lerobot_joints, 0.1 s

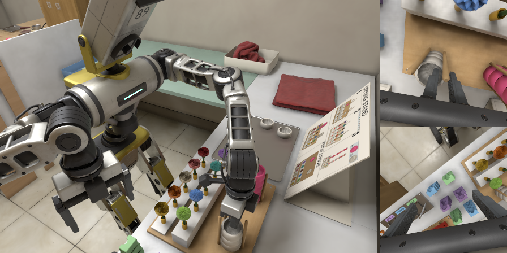R joints 122 75 -96 127 -68 105 -108, 309 -290 1048, 0 0 -100, 30 95 0, 110. L joints 95 -6 -105 55 -77 80 -115, 508 -60 889, 0 0 -100, -11 99 0, 20. Torso joints 369. Base. Camera 655 -426 1489, -49 63 -60, 81 59 -4
{"right_j1.pos": 122.4, "right_j2.pos": 74.8, "right_j3.pos": -95.8, "right_j4.pos": 126.6, "right_j5.pos": -67.6, "right_j6.pos": 105.0, "right_j7.pos": -108.3, "right_grip.pos": 100, "left_j1.pos": 95.0, "left_j2.pos": -5.9, "left_j3.pos": -105.5, "left_j4.pos": 54.8, "left_j5.pos": -76.8, "left_j6.pos": 80.1, "left_j7.pos": -114.7, "left_grip.pos": 18, "t1.pos": 369.4, "forward.pos": 0.0, "left.pos": 0.0, "turn_left.pos": 0.0}

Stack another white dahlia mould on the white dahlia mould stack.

{"right_j1.pos": 122.4, "right_j2.pos": 74.9, "right_j3.pos": -95.8, "right_j4.pos": 126.6, "right_j5.pos": -67.5, "right_j6.pos": 105.0, "right_j7.pos": -108.3, "right_grip.pos": 100, "left_j1.pos": 95.6, "left_j2.pos": -5.7, "left_j3.pos": -105.1, "left_j4.pos": 55.0, "left_j5.pos": -76.5, "left_j6.pos": 80.6, "left_j7.pos": -114.7, "left_grip.pos": 18, "t1.pos": 369.5, "forward.pos": 0.0, "left.pos": 0.0, "turn_left.pos": 0.0}
